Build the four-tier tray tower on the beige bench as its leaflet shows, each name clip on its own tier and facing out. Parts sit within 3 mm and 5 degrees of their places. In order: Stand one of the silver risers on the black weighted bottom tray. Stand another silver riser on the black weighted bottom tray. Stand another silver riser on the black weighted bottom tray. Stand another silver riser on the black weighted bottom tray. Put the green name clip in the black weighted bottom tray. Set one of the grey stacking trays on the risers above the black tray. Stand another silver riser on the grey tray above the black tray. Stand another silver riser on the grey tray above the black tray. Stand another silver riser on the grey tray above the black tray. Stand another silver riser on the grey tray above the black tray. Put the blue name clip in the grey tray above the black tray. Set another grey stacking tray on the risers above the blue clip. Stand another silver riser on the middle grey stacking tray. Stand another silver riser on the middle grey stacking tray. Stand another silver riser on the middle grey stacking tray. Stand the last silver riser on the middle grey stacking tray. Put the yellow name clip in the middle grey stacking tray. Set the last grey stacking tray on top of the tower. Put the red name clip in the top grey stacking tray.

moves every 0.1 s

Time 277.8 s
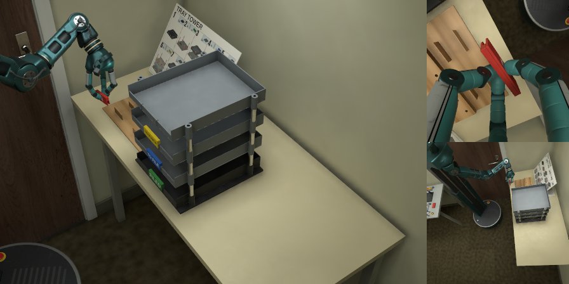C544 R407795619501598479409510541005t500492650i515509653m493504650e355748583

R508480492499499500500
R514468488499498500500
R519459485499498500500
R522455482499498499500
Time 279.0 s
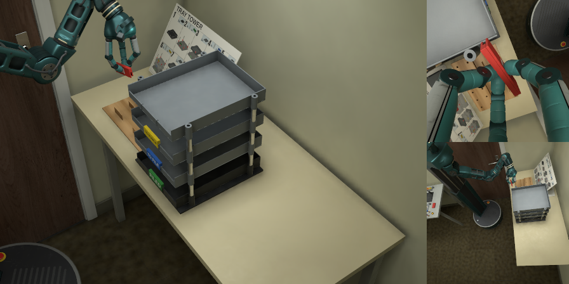C544 R434746591505598479406512532005t500492650i515509653m493504650e377736578

R530490455505501503500
R529499453506501504500
R528507453507502504500
R526514455507503503500
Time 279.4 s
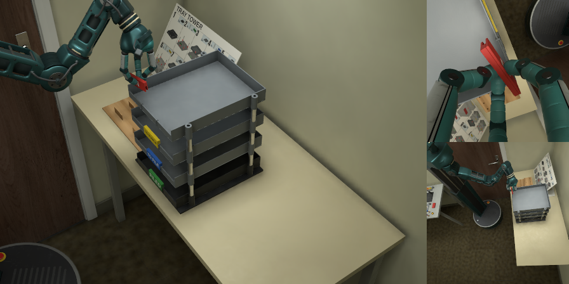C544 R447745571498599487406503534005t500492650i515509653m493504650e388734564

R522518460507503503500
R516516469505502502500
R510512479503502501500
R505506490
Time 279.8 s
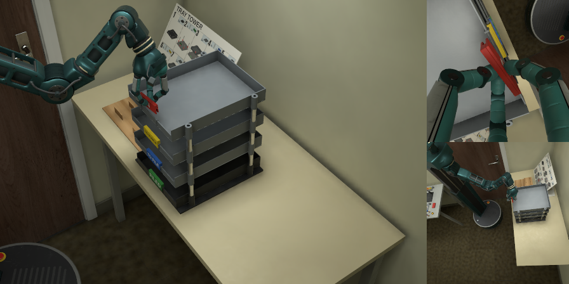C544 R455752557494600496408496538005t500492650i515509653m493504650e392735553

hold
R500500501500500499500
hold
hold
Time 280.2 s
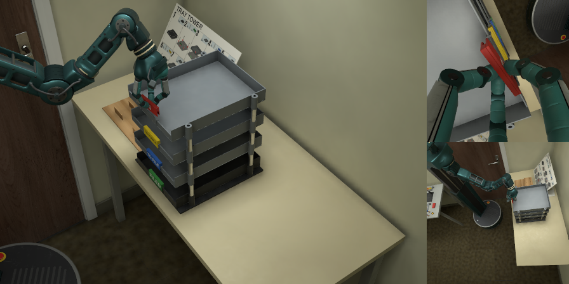C544 R455753557495600496408497538005t500492650i515509653m493504650e392735553

R499502500500502501500
R498504501501504502500
R498504502501505503500
R498504501501505503500
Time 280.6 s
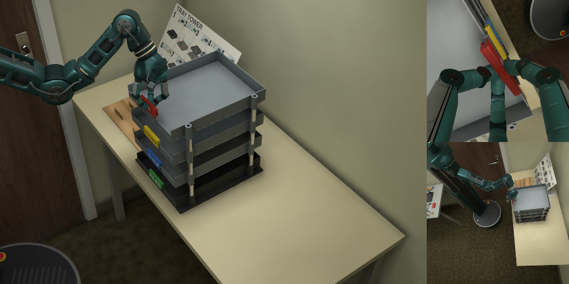C544 R455754557492600497410494543005t500492650i515509653m493504650e392735553

R499504501
R500503500
R500503500
R499503500
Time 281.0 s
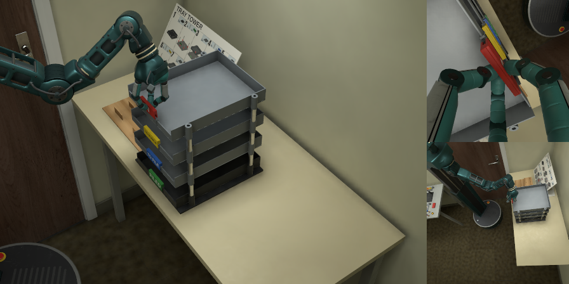C544 R454756558490600498411492545005t500492650i515509653m493504650e392735553

R500502500
R501501501
R502500501
R501501501
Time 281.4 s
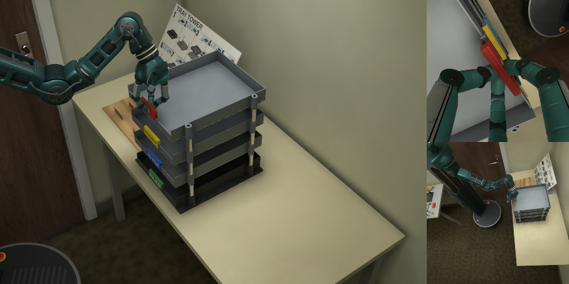C544 R455756558490600498411492545005t500492650i515509653m493504650e392735553

R501501500
R501502500
R501502500
R500503501
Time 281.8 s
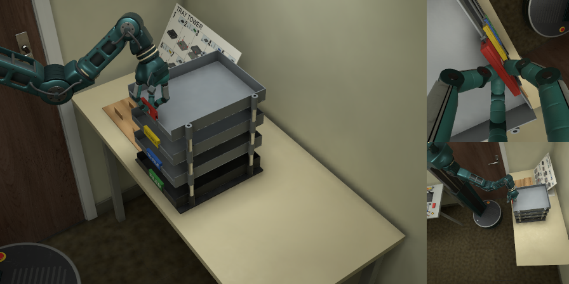C544 R455757558490600498411492545005t500492650i515509653m493504650e392735553

R500503500
R500503500
R500504500
R500504500
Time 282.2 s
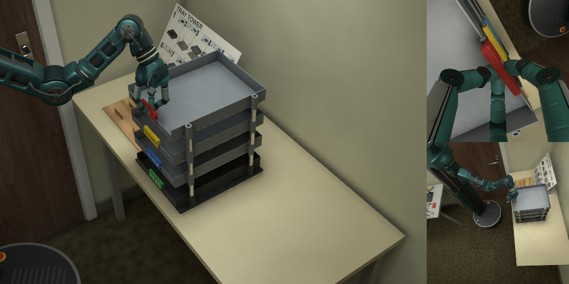C544 R455758558490600498411492545005t500492650i515509653m493504650e391736553

R501504500
R500504499
R500503500
hold
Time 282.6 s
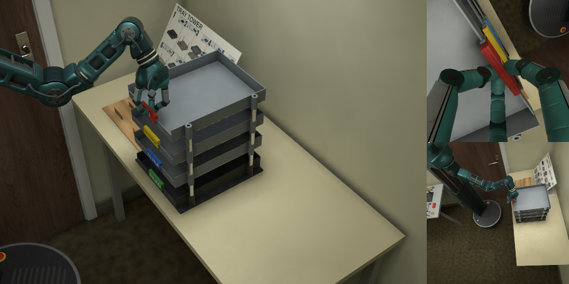C544 R455760558491600498411492545005t500492650i515509653m493504650e390736553

R500500500
hold
hold
Rt500506496i482489490m510494493
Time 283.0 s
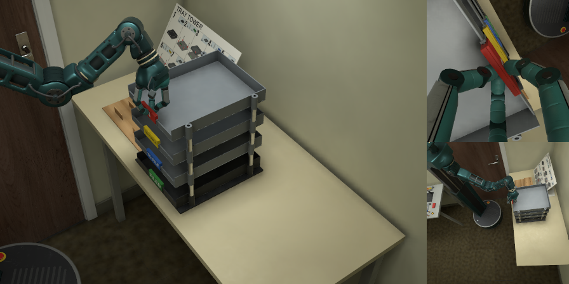C544 R455760558490600498411492545005t500492650i515509653m493504650e390736553

Rt500496499i493496495m499500498
Rt500488502i502501499m490506502
Rt500486502i504502499m488507502
Rt500488503i504502500m487507503
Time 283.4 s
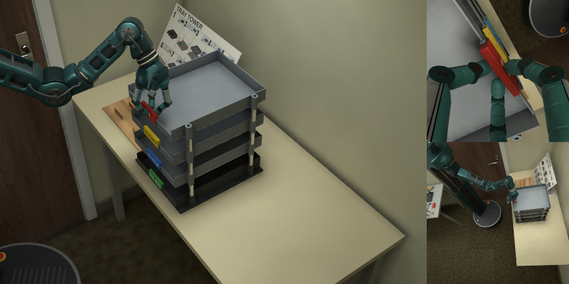C544 R455760558490600498411492545023t500480652i517510652m484509652e390736553

Rt500495501m494504501
Rt500499500m498501500
Rt500501500
hold
Rm501500500
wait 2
R500493500t500495500i504502500m496502501
